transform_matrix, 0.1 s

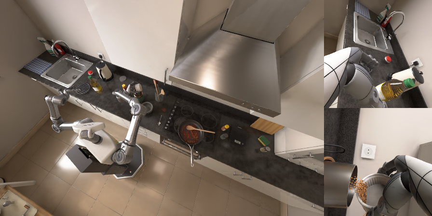R 680 205 221, 80 -47 -37, 58 77 29, 81, tips 10 1 134, 26 97 136, 8 98 136, -11 96 131. L 243 640 299, 93 2 -37, 15 -93 32, 104, tips 9 10 133, 25 -112 135, 6 -113 135, -11 -113 131. Base. Camera 185 -504 1338, 37 27 -89, 62 -78 2
right matrix: -0.148 0.576 0.804 0.680 0.444 0.765 -0.466 0.205 -0.884 0.288 -0.368 0.221; gripper: 0.081; thumb: 0.010 0.001 0.134; index: 0.026 0.097 0.136; middle: 0.008 0.098 0.136; ring: -0.011 0.096 0.131
left matrix: 0.339 0.153 0.928 0.243 0.355 -0.935 0.024 0.640 0.871 0.321 -0.371 0.299; gripper: 0.104; thumb: 0.009 0.010 0.133; index: 0.025 -0.112 0.135; middle: 0.006 -0.113 0.135; ring: -0.011 -0.113 0.131
base: 0.000 0.000 0.000

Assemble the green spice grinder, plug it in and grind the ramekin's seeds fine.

right matrix: -0.090 0.558 0.825 0.676 0.383 0.784 -0.488 0.209 -0.919 0.272 -0.284 0.221; gripper: 0.066; thumb: 0.004 0.033 0.132; index: 0.023 0.079 0.136; middle: 0.008 0.087 0.135
